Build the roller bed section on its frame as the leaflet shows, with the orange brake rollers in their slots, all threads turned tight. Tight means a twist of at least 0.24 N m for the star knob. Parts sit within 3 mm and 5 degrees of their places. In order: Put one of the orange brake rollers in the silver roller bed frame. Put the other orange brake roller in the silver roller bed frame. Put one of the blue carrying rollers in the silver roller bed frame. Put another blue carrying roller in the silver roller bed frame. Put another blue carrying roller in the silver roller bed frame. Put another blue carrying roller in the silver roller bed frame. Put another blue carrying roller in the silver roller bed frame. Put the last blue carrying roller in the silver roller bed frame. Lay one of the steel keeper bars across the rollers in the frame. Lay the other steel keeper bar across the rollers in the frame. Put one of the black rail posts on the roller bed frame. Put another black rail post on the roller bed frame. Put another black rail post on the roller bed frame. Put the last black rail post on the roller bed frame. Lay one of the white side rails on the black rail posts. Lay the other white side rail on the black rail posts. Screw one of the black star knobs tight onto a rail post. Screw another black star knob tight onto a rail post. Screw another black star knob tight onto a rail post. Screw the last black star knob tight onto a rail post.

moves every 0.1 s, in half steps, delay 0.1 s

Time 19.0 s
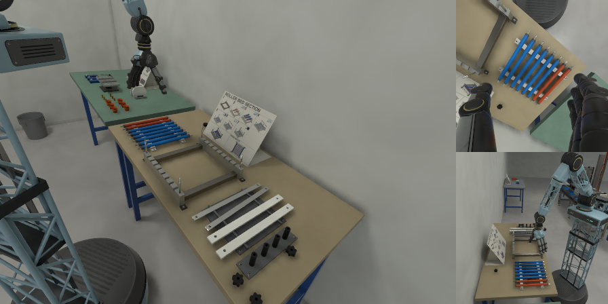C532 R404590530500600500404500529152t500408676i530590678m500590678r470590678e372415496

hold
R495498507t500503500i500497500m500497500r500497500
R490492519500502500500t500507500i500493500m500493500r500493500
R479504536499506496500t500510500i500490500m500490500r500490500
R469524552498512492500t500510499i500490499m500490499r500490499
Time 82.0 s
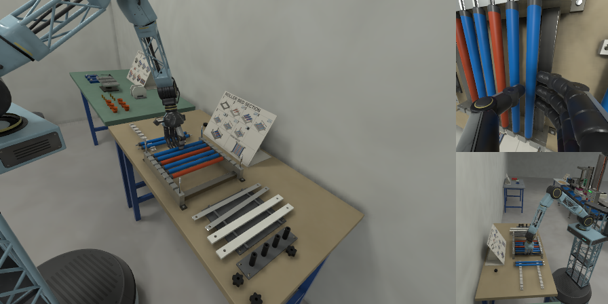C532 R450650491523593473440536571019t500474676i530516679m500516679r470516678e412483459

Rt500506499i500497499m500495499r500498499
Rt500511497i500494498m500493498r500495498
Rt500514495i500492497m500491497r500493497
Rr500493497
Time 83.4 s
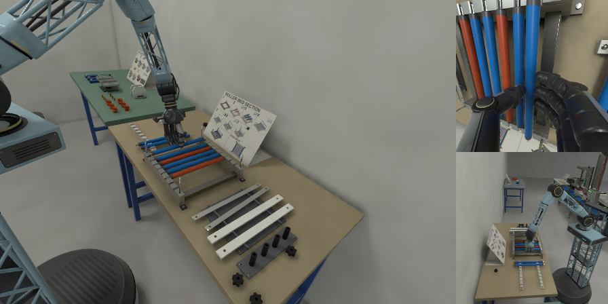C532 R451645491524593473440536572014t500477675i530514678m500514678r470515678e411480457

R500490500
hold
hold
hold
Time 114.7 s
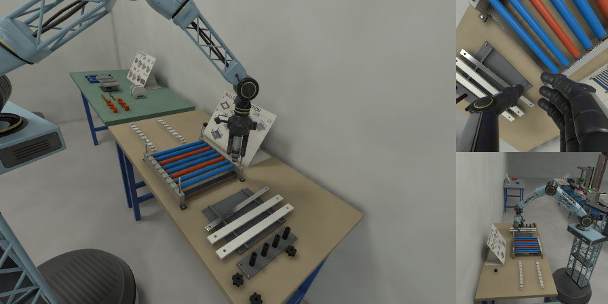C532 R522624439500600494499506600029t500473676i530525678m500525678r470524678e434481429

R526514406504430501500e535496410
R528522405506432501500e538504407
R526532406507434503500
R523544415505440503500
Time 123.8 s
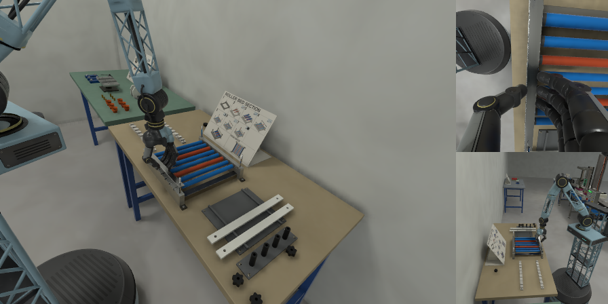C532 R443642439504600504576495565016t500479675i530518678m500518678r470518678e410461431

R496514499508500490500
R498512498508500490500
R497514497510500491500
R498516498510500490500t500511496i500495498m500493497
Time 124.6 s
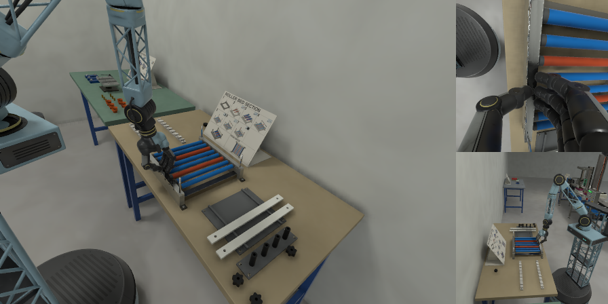C532 R442646438516598514574479564006t500488671i530515676m500518678r470518678e428465404

Rt500489504r500504500
R500512502t500486504i500506501m500504500r500504500
Rt500482505i500509501m500505500r500505500
Rt500481506i500511502m500504500
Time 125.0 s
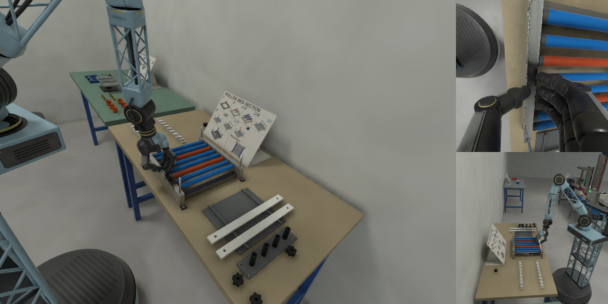C532 R443646439516598514574479564021t500478674i530516675m500522678r470522677e429466403

Ri500512503r500504501
Rt500500501i500513504
R500498500t500504499i500513504r500504502
R500486500t500505499i500514505
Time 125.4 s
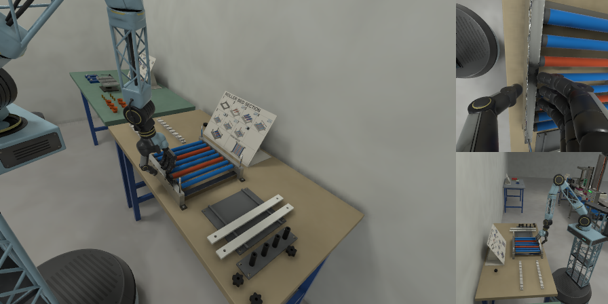C532 R442646438516598514574478564031t500471676i530522677m500525678r470524678e429466402

R498480498i500508502
R495476497t500501500i500498500r500499500
R497484497i500495499
Ri500495499r500499499
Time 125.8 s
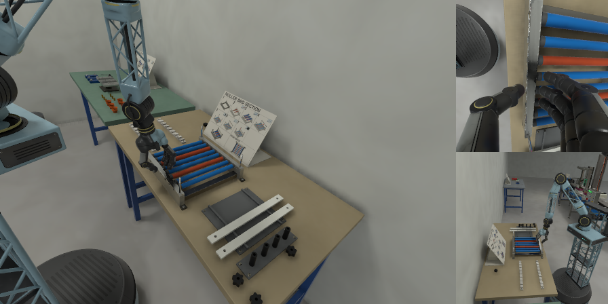C532 R442642438516598514574479564028t500473676i530528679m500525678r470526679e424462403

hold
hold
Rt500499500
Rt500493503i500510503m500507502r500510503
Rt500474507i500532507m500526506r500536506
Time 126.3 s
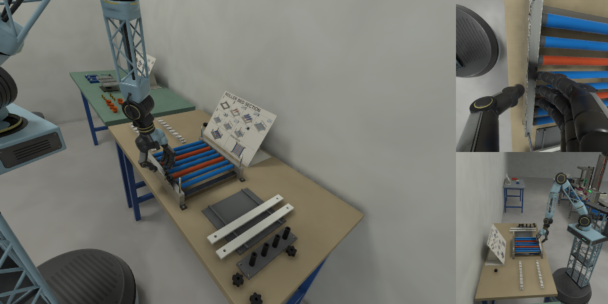C532 R442642438516598514574479564030t500472676i530527679m500526679r470527678e424462403

Rt500454505i500576494m500545504r500570497
Rt500443498i500583480m500550499r500578484
Ri500564474m500543494r500556480
Rt500475494i500532480
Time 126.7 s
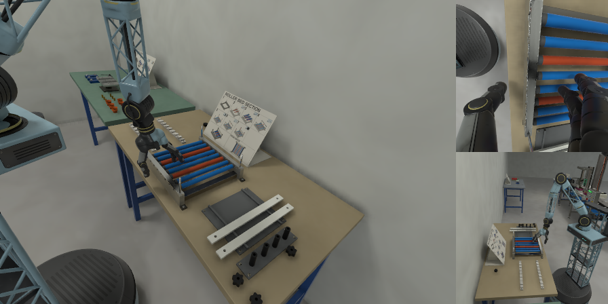C532 R442642438516598514574479564122t500427682i530603673m500572683r470599675e424462403

Rt500487496i500514489r500516489
Rt500492497r500511491
R500498500t500497499m500499500r500509493
R502486500t500503499m500495500
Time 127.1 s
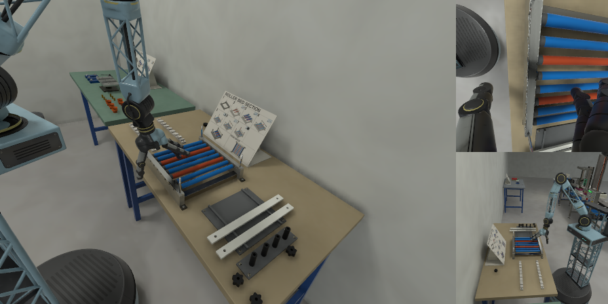C532 R442642438516598514574479564152t500408676i530624657m500590678r470621660e424462403

R503470497t500507500m500492500
R513450487500502500500t500510499m500491499
R527434473500504500500t500510499m500490499
R548430452498508502500t500509500m500490500r500502498
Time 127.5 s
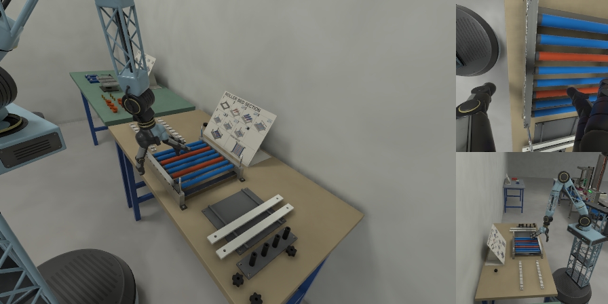C532 R444635436516598514575479563140t500417676i530625657m500580678r470623659e417457404

R569438435497512503500t500508500m500490500
R585452423497514503500t500507500m500489500
R591466415497516503500t500506499m500489500
R592480411497518505500t500506499m500488500
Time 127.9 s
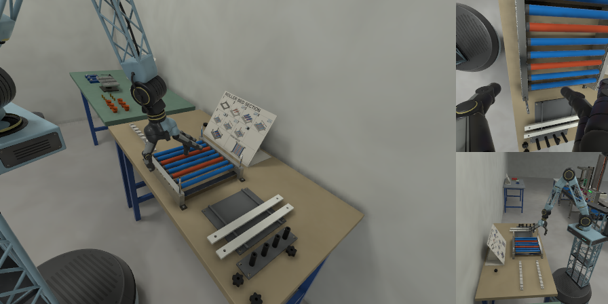C532 R461622420515598511581481556115t500427676i530625657m500566678r470622659e405448403

R592490411497518505500t500507499m500488500
R594496411495518503500t500508500m500488500e540526505
R594500411495520503500t500509500m500489500e547530508
R593506413497520503500t500509500m500489500e554536502
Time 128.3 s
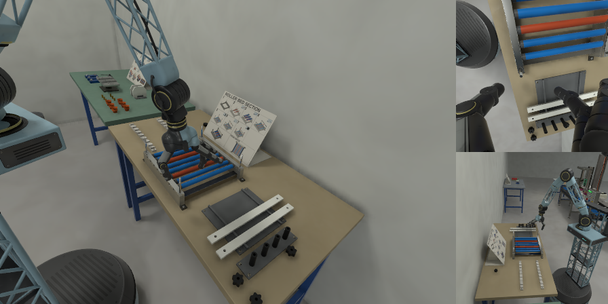C532 R478621404513599508587485546097t500434676i530625657m500553678r470622659e410451402

R593510413497520505500t500509500m500488500
R595514413497520505500t500510500m500488500
R595516413497520503500t500510500m500488500
R593520413497520503500t500510500m500488500
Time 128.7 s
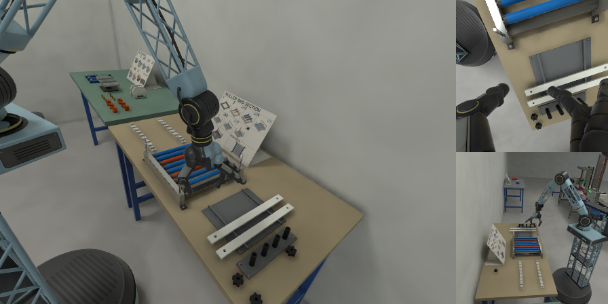C532 R498623386510599504594489533073t500444676i530625657m500540678r470622659e422460402

R591522413498518502500t500510500m500488500
R591526415498516502500t500510500m500495500
R589528416498516502500t500511500m500495500
R588532418498514502500t500512500
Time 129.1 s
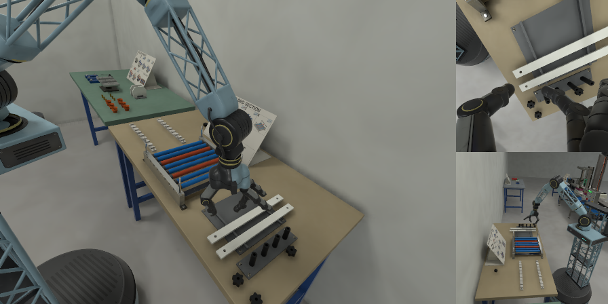C532 R517628368507600502598493521051t500455676i530625657m500529678r470622659e437473398

R584536421498512500500t500512500m500498500
R573538432500510500500t500512500
R555536446500506498500t500502499i500499501m500495499r500502498e541562474
R538534467t500501500i500500499m500499500
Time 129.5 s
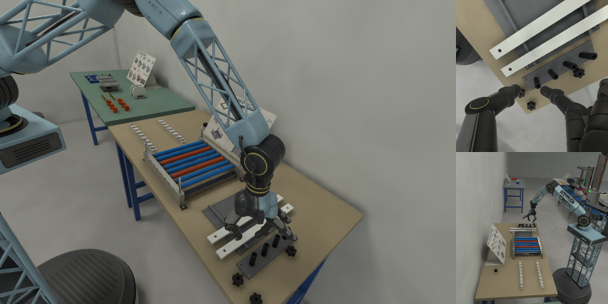C532 R534635353504600501599496513036t500468676i530625657m500527678r470622659e450489391

R523534482t500502500i500500499m500501500
R513528493i500499500m500497499
R505520495t500509498i500497503m500489496r500499500
R500510500t500501500i500501500m500501500r500504497
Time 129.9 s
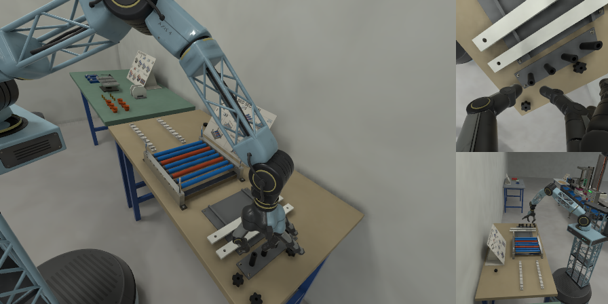C532 R538642350505600501599495512032t500469676i530624657m500524677r470621660e455498388

R498504500t500501500
Rt500499501r500503497
Rr500504496
Rr500504496
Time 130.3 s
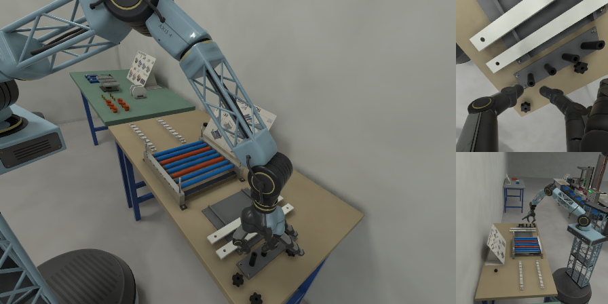C532 R538643349506600501599494512031t500471676i530625657m500525677r470621661e456498387

Rr500503497
Rr500503497
Rr500503497
Rr500503497
R498510502r500503497
R498524502
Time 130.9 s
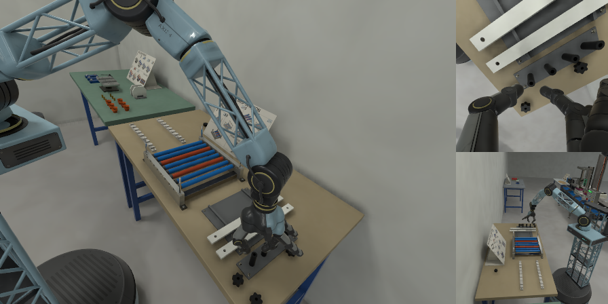C532 R538643349506600501599494512031t500471676i530625657m500526678r470618663e456498387

R500536502500502502500r500503497
R502542502t500501500r500508493
R500536502t500504500m500497501r500508493
R500526500t500505500m500496501
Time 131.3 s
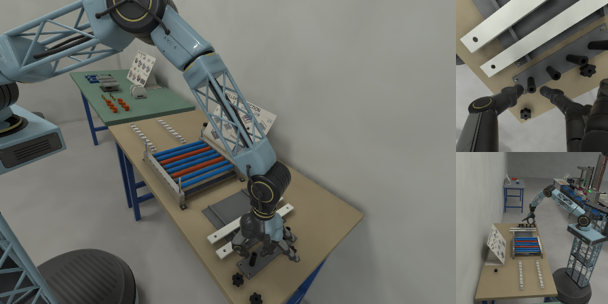C532 R538651350505600501599495512030t500472676i530625657m500526678r470620661e458504387

R500512500t500505500
Rt500505500m500494500
Rt500505500m500494500
Rt500505500m500494500
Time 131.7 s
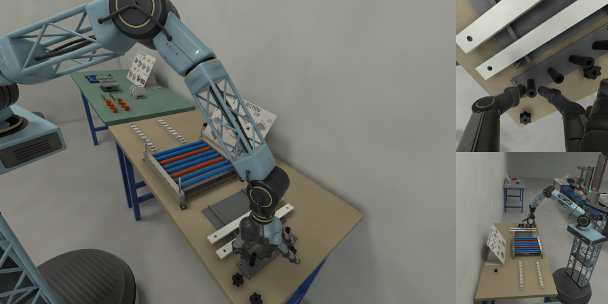C532 R538653350505600501599495512020t500477676i530625657m500521678r470621660e459505386

Rt500505500m500494500
Rt500502499m500496498
Rt500507497i500497503m500486494r500501499
R500486500t500513494i500493506m500477489r500497502
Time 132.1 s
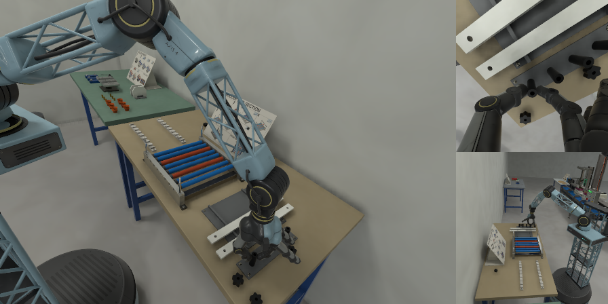C532 R538653350505600501599495512014t500480676i530624657m500517678r470621660e459505386

R498470500t500517493i500493506m500474488r500493505
R492448508t500516493i500492506r500493506
R479436517t500516493i500492506r500495503
R459428536i500492506r500498501
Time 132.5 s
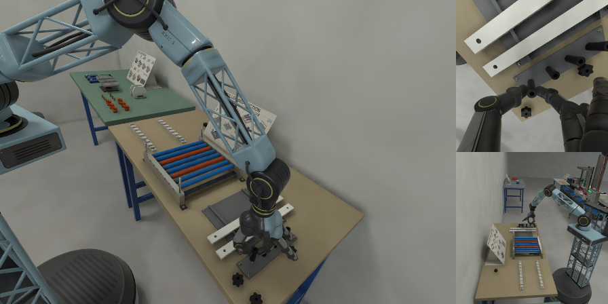C532 R537646351505600501599495512011t500481675i530616664m500516678r470611668e457501387

R436426554i500492505r500497502
R422430569i500492505r500493504
R415436575i500492505e432414553
R409444578i500492505r500496503e428420553
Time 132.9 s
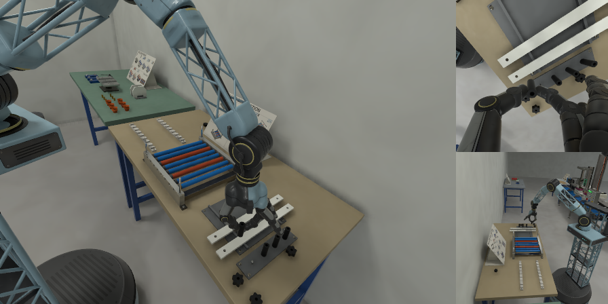C532 R522629364506600501599494512011t500481675i530606671m500516678r470604672e442479397

R407446579500500502500r500495502e423424550
R406450581r500497501e422430547
R404456582i500499500r500501499e420434545
R404462584r500497501e420440543
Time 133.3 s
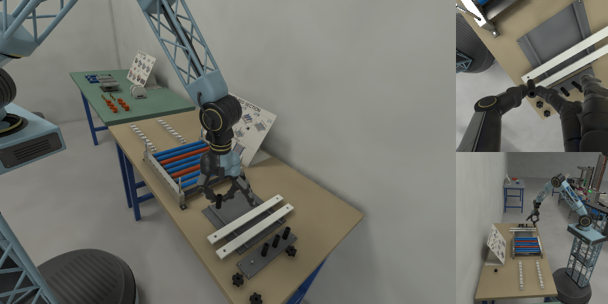C532 R502619380507600501599493512011t500481675i530600675m500516678r470601674e426463406

R402466584e419446539
R402472584i500497501e420452537
R404480584r500496502e424460534
R418492572i500496502e439470528
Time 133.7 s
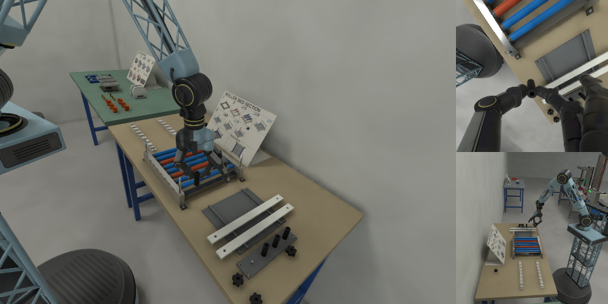C532 R484613395506600501599494512011t500481675i530598675m500516678r470598675e412455412

R432504561e458482522
R451512544e477492518
R464518531e491498514
R479520517
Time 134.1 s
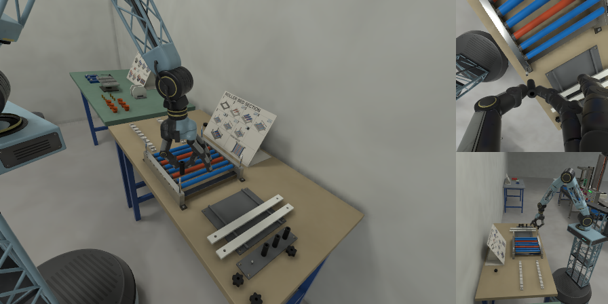C532 R471614407506600501599494512011t500481675i530595676m500516678r470595676e402450416

R491518506
R500512500
hold
hold
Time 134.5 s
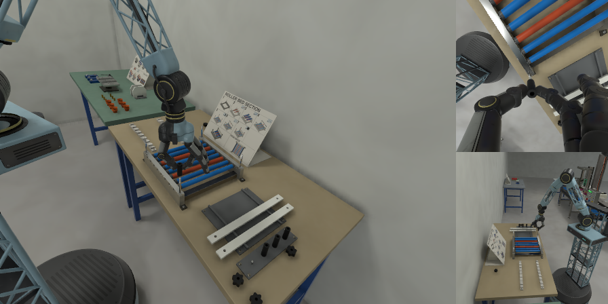C532 R469618408505600501599495512011t500481675i530595676m500516678r470595676e404451418

hold
hold
R500508500
R500516500502500498500
R500520500
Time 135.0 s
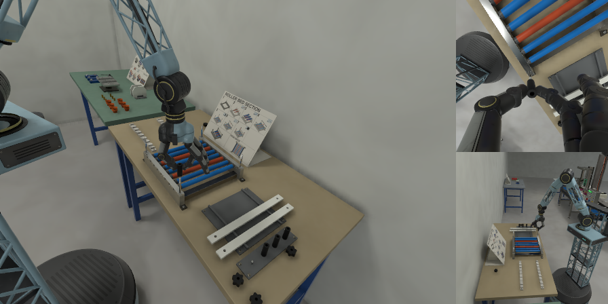C532 R469619408505600501599495512011t500481675i530595676m500516678r470595676e404452418

R500518498500500498500
R498516498
R498512500
R500506500
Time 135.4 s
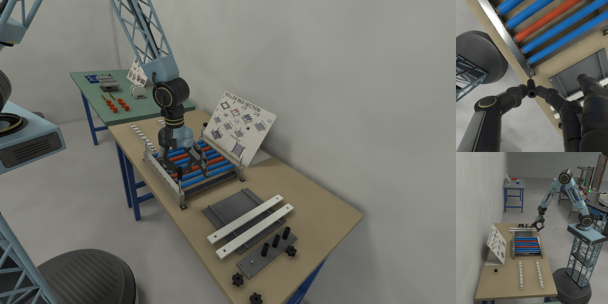C532 R469622408506600501599494512011t500481675i530595676m500516678r470595676e407453417

hold
hold
R500512500
R500528500
R500546500
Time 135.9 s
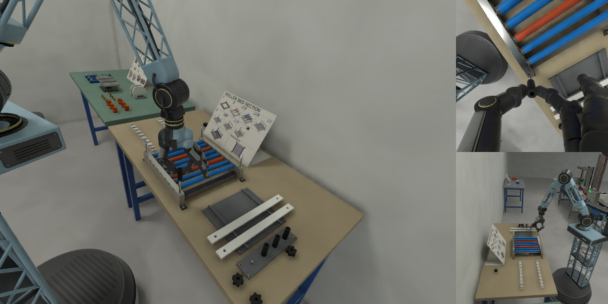C532 R469624408507600501599493512011t500481675i530595676m500516678r470595676e410455417

R500554500
R500552500
R500544500t500512495i500499500m500481492
R500530500t500504499i500499500m500493498
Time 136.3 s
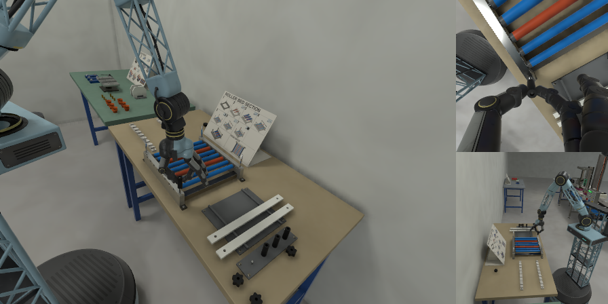C532 R469634408506600501599494512011t500481675i530595676m500516678r470595676e417460416

R500520500t500499500i500501500m500501500
R500508500i500501500
Rt500499500
Rm500500499
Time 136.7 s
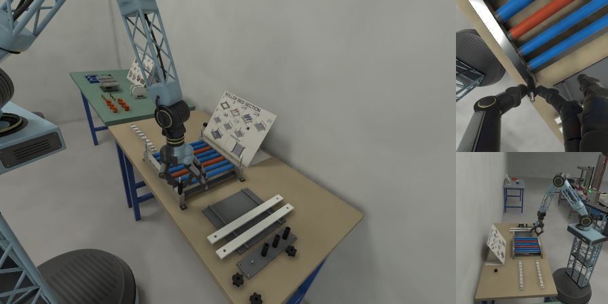C532 R470639408506600501599493512015t500479675i530596676m500518678r470595676e421463415

Rt500497500m500502500
Rt500492500i500509495m500508500r500510495
Rt500491500i500516491m500508500r500517491
Rt500495500i500521487m500506500r500521487
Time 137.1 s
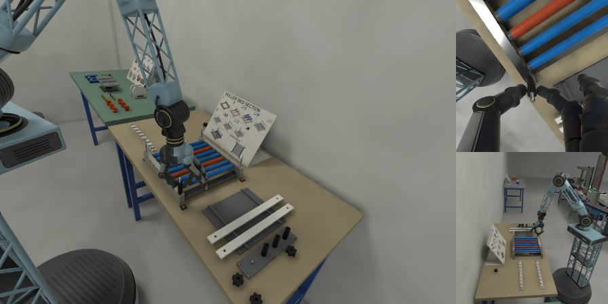C532 R469639408507600501599493512020t500477676i530597676m500520678r470597676e421463415

R500498500t500499500i500516489m500502500r500518487
R498484500i500513490
R498466498t500500501i500509493m500501500r500509493
R498446498t500499500i500506495
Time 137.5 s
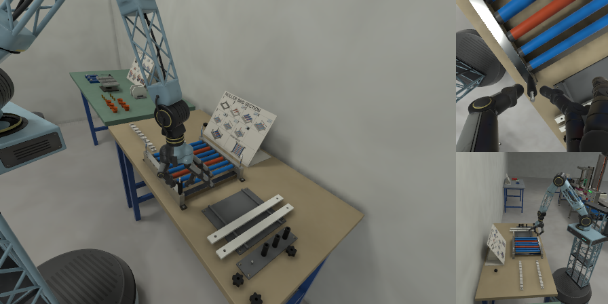C532 R469638408506600501599493512031t500472676i530618662m500526678r470619662e420462415

R503434495i500503497r500503497
R523432482r500501499
R544442467i500504497
R573458450
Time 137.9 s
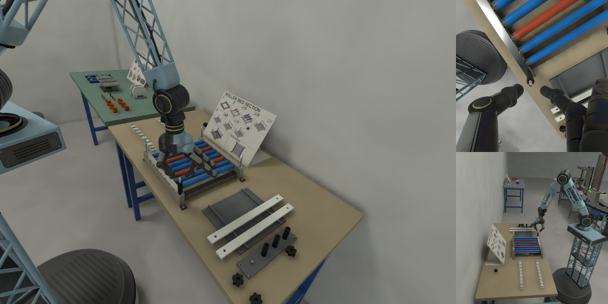C532 R471625406507600501599493512032t500471676i530621661m500527678r470624658e411455415

R595474439i500504496e534520488
R606488433i500501499e554534486
R607500430
R609508430500500500500
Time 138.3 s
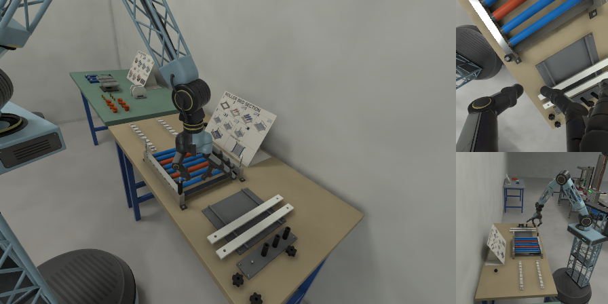C532 R489619395506600501599494512032t500471676i530625657m500527678r470625657e416458413

R609514430
R610520432
R608526432
R606530433500500498500
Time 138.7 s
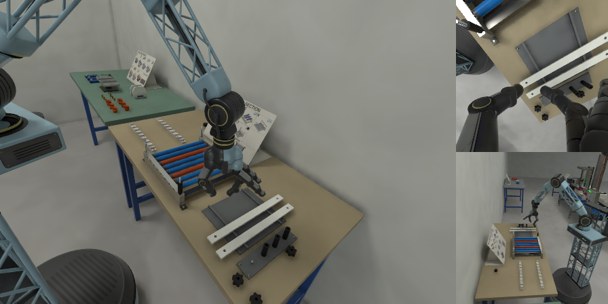C532 R512621381505600501599495512032t500471676i530625657m500527678r470625657e432469407

R606534433
R603538437e568584466
R597544441
R581544451
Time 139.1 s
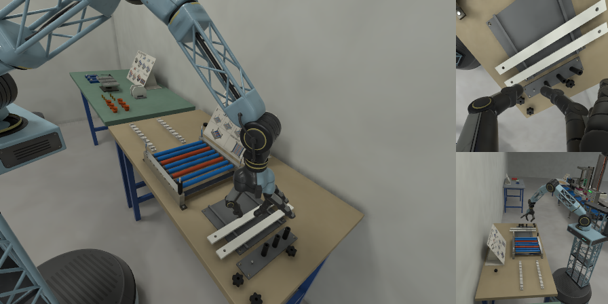C532 R534628367504600501599495512032t500471676i530625657m500527678r470625657e447486399

R563542461
R540538477
R522536489
R510530498
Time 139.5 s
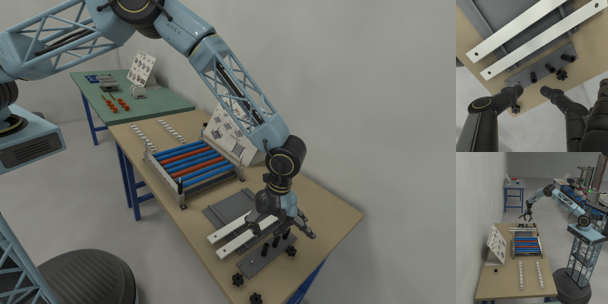C532 R547637359505600501599495512032t500471676i530625657m500527678r470625657e457501393

R504520501
hold
R498502500
hold
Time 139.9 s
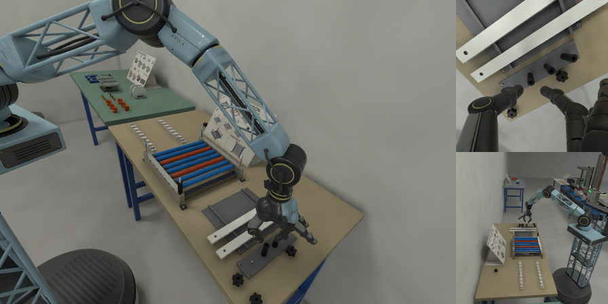C532 R549642358506600501599494512032t500471676i530625657m500527678r470625657e458504392

hold
hold
R498516500
R498532502498498500500
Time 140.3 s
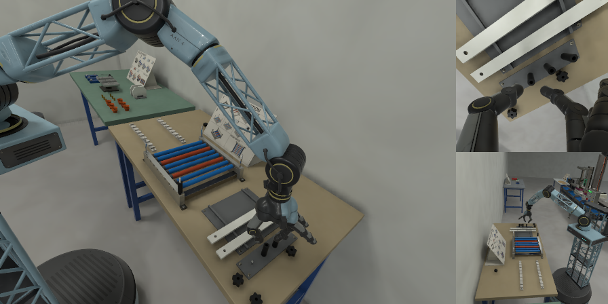C532 R549642358506600501599494512032t500471676i530625657m500527678r470625657e458504392

R498544502
R502544502t500501500m500499500
R500538500t500504500m500495500
R502526500
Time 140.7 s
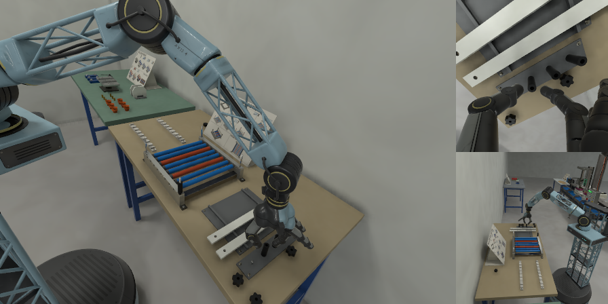C532 R549650359505600500599495513032t500471676i530625657m500527678r470625657e460509392

R500512502t500504500m500495500
Rt500504500m500495500
Rt500504500m500495500
R500500500t500504500m500495500
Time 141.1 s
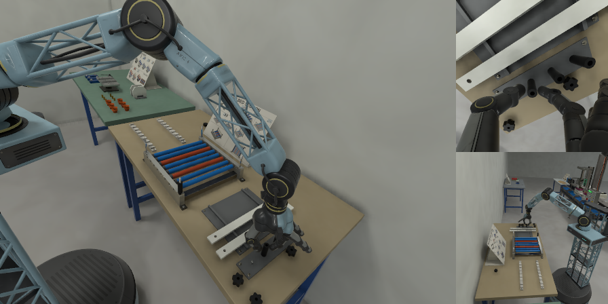C532 R549653359506600500599494513021t500476676i530625657m500520678r470625657e461511391

Rt500504500m500495500
Rt500504500m500495500
R500496500t500503499m500495498r500499501
R500484500t500509496i500494505m500485493r500494505
